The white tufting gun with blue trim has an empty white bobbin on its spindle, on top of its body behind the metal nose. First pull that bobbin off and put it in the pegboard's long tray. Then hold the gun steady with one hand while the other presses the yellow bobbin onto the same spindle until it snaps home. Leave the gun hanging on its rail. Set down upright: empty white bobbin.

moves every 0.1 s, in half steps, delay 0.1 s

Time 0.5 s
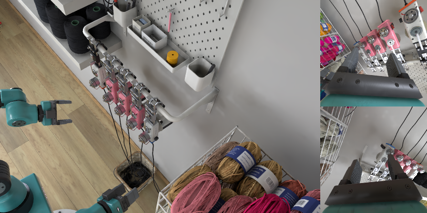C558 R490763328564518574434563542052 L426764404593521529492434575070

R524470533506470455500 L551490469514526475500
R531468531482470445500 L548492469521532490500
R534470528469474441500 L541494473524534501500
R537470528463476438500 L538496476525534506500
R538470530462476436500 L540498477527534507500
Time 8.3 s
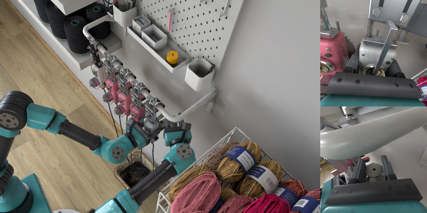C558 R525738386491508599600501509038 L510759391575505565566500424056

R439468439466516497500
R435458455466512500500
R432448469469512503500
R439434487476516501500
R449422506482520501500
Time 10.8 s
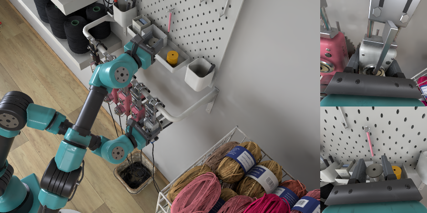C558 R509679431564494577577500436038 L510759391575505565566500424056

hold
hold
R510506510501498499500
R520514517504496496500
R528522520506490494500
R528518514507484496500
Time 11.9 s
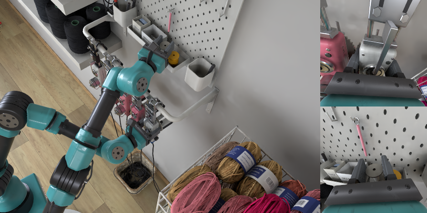C558 R519686433556488582583500444038 L510759391575505565566500424056

R513502487496504501500
R507502493
hold
R499502504500498500500
R491502511501496499500
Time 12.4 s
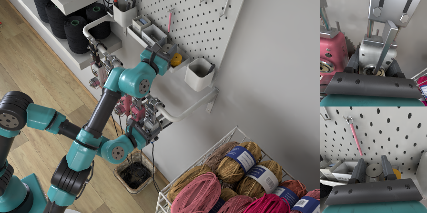C558 R521687432556490582582500443038 L510759391575505565566500424056

R483504517501496499500
R484504516501494499500
R490506510
R496508507499496501500
R500512503497498503500
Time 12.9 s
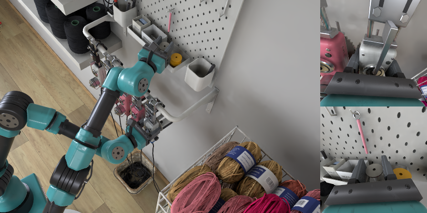C558 R518688435553489584584500446038 L510759391575505565566500424056

R503522508494498503500
R504516501494498503500
R501514504
R500504500499500501500
hold
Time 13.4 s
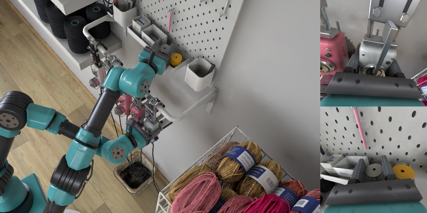C558 R518692436552494585585500447038 L510759391575505565566500424056

hold
R501502501500500500510
R501502501500500500505
R500502503
hold
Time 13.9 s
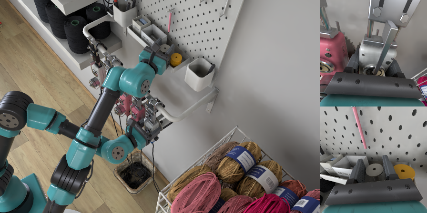C558 R518692436552494585585500447043 L510759391575505565566500424056

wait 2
R499498499
R499490496501500499500
R497482494506502497500
R494476492506504497500
R494470483503504497500
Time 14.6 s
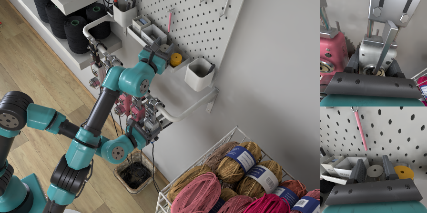C558 R518689435553491584584500446043 L510759391575505565566500424056

R506474472500508500500
R518480456497510503500
R526488446493508504500
R530494445493504504500
R526498458496502504500
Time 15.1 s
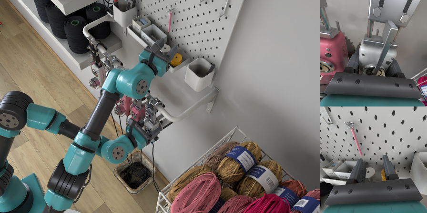C558 R522684425559494581581500441043 L510759391575505565566500424056

R518500470497502503500
R509500486
R503500494
hold
hold
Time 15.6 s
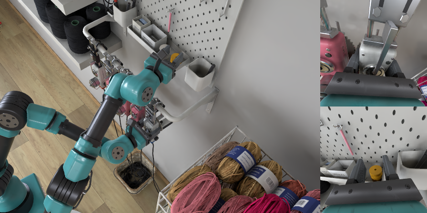C558 R525684419560496580580500440043 L510759391575505565566500424056

R504512507499498501500
R508522511499496501500
R511528517499496501500
R511524517
R511524520499498501500
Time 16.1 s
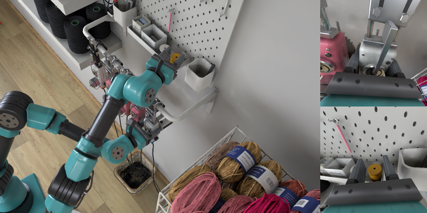C558 R527688422558498581581500442043 L510759391575505565566500424056

R510518516
R508514514
R508508511
hold
hold
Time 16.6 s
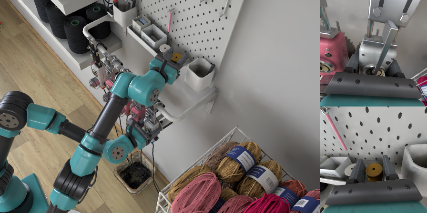C558 R529692426557498582582500443043 L510759391575505565566500424056

hold
hold
R500500500500500500460
R500500500500500500460
R500500500499500499460
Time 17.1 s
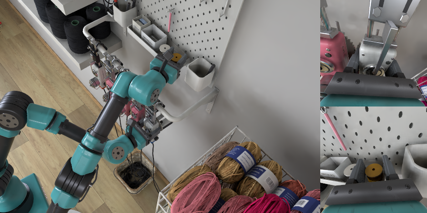C558 R529692426557498582582500443039 L510759391575505565566500424056

R503502500499500499490
R501500499500500500490
R501500499500500500490
hold
R500490497501504499500
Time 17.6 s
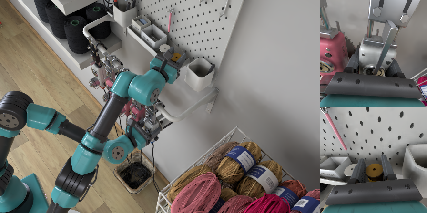C558 R529692426557498582582500443038 L510759391575505565565500424056

R497478494504506496500
R492464489507508496500
R487456484508508494500
R475456474503504497500
R462458465497498503500
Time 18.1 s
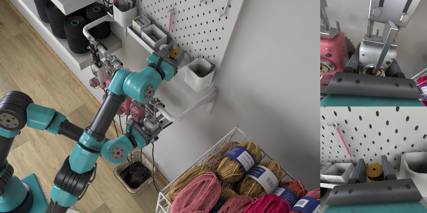C558 R526683422562493578578500438038 L510759391575505565566500424056

R456462456494498506500
R459474456489500508500
R461484438486502511500
R461502424480502514500
R462522408479496515500
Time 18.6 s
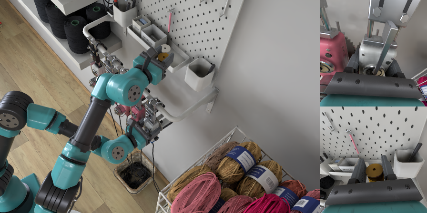C558 R515677406562507578578500438038 L510759391575505565566500424056

R465542408479490516500
R472556404482484513500
R473566411484480510500
R483570421490478507500
R492572435493476504500
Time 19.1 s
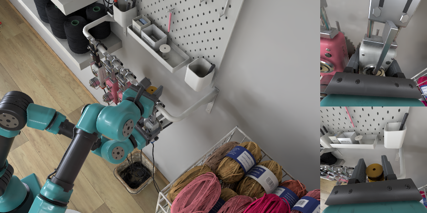C558 R507692382549524584587500450038 L510759391575505565565500424056

R503576449499478501500
R511574460504480499500
R517576469506482497500
R518572473507486499500
R521572482507488499500
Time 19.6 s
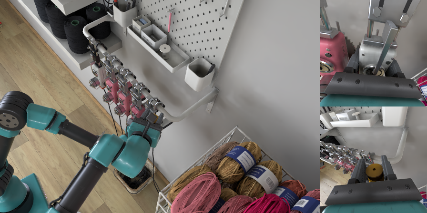C558 R510715371532519593594500467038 L510759391575505565565500424056

R525570486508490497500
R528568497508488497500
R534564509508484497500
R541552535514476497500
R545538554520466497500
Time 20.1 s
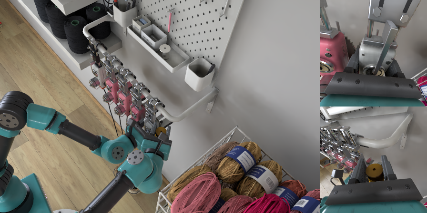C558 R519730373520510597598500480038 L510759391575505565565500424056

R538526561520458497500
R524514555518454499500
R510510550513452501500
R496506538507452501500
R484504535503452500500
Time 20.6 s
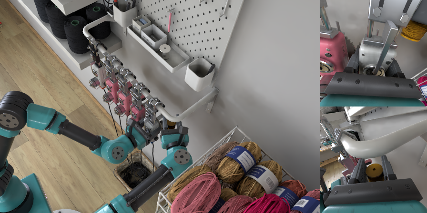C558 R524735388473497596596500527038 L510759391575505565565500424056

R477504534501452499500
R474502528500458497500
R477500523499468496500
R484498513500484497500
hold
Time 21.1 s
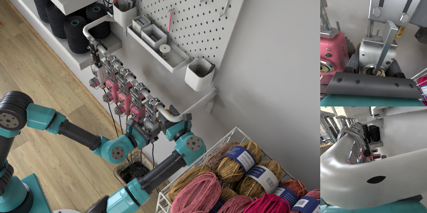C558 R519735394447498585585498553038 L510759391575505565566500424056

R500500500
hold
hold
R496498507
R491496514
R489496517
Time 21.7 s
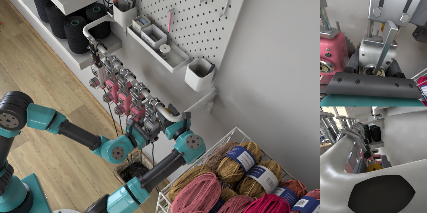C558 R517734395447498585585498553038 L510759391575505565566500424056

R489498517503500500500
R489498517
R490500516
R494500508
R497500506
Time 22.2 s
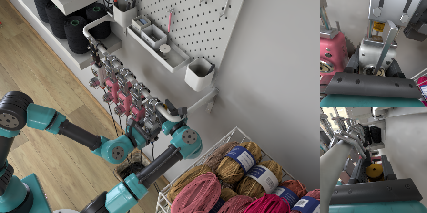C558 R515734399447497585585497553038 L510759391575505565566500424056

R499502501
R500506500
R501512499
R500516500
R500518500
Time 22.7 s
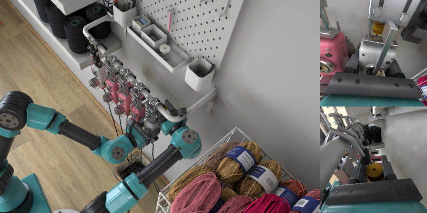C558 R515736399447497585585497552038 L510759391575505565566500424056

R501522501
R501522501
R500522500
R500520500
R501524501
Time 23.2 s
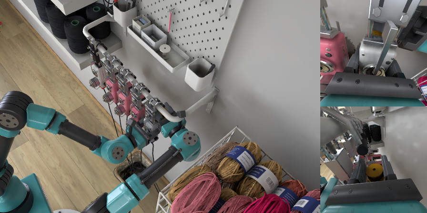C558 R515741399448496585585496552038 L510759391575506565566500424056

R503528503
R503530503
R504532504496498499500
R504530504
R504520504
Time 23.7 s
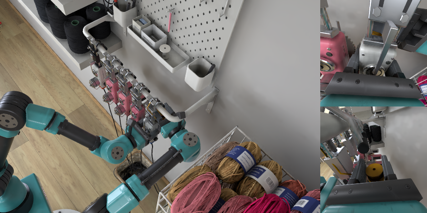C558 R515741399447495585585496553038 L509759391575506565565500424056

R504510504
R503504503
R501498501
hold
R501496501
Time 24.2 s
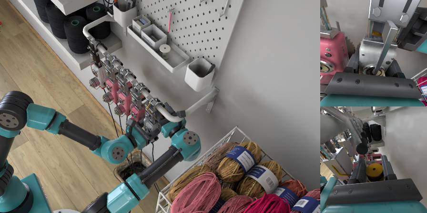C558 R515741399447497585585496553038 L510759391575505565566500424056

hold
hold
R500498500499500501510 L500500500499500501514
R500500500499502501508
L500500500
R501500499 L497500497
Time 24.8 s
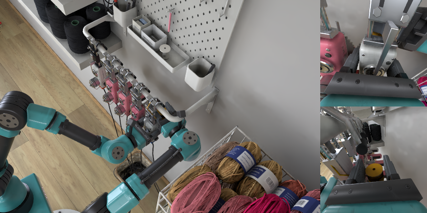C558 R515741399448497585585497552046 L510759391575505565566500424070

R510500490499504501500 L487500490
R518498479499512501500 L477498480
R524498470497524500500 L465496467
R527498468497536500500 L451496459
R524496470496544501500 L439496456
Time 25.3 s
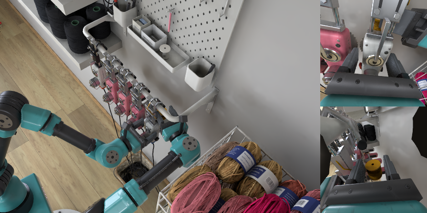C558 R520741394463498593593498537046 L502759384576505565565500424070

R520496475493548501500 L434496462
R509498466493548501500 L429496466
R496500453494546500500 L428496470
R478502438492542500500 L441496477
R465506428492538500500 L463498486
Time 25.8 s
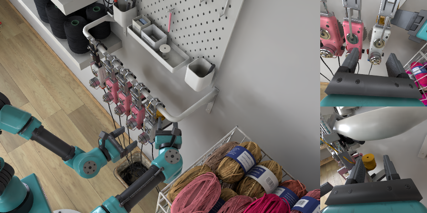C558 R519741380509504599600500491046 L483758375576505565565500424070

R455502421493534501500 L482498493
R455504429493528501500
R465504448494520500500
R477502466497512500500
R490502484
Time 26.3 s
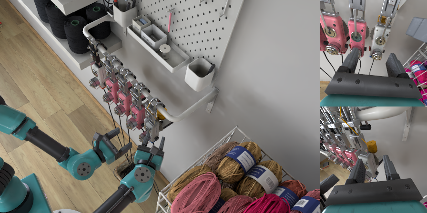C558 R510741365529508595596500471046 L481758375575505565565500424070

hold
hold
hold
hold
hold
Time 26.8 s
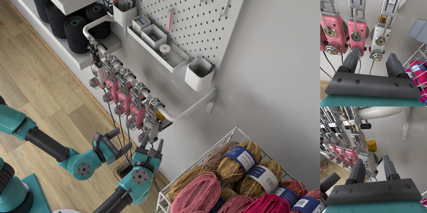C558 R510741365529508595596500471046 L481758375575505565566500424070

hold
hold
hold
hold
hold
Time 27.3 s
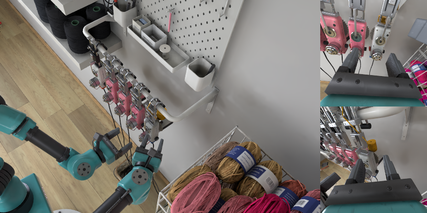C558 R510741365529508595596500471046 L481758375575505565566500424070

hold
hold
hold
hold
hold
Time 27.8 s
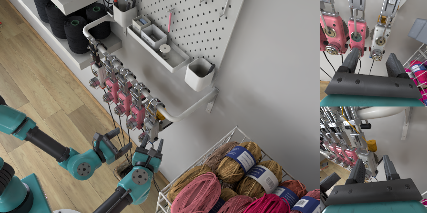C558 R510741365529508595596500471046 L481758375575505565566500424070

hold
hold
hold
hold
hold
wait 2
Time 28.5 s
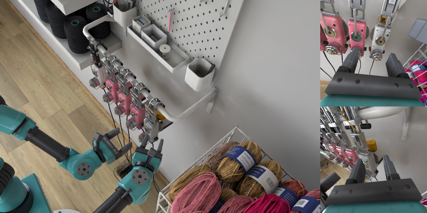C558 R510741365529508595596500471046 L481758375575505565566500424070

hold
hold
hold
hold
hold
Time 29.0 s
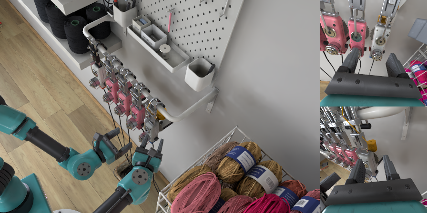C558 R510741365529508595596500471046 L481758375575505565566500424070

hold
hold
hold
hold
hold
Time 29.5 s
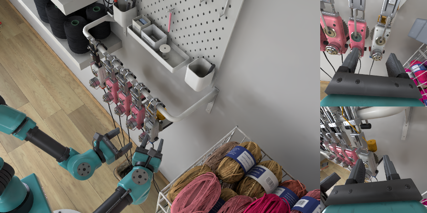C558 R510741365529508595596500471046 L481758375575505565566500424070

done
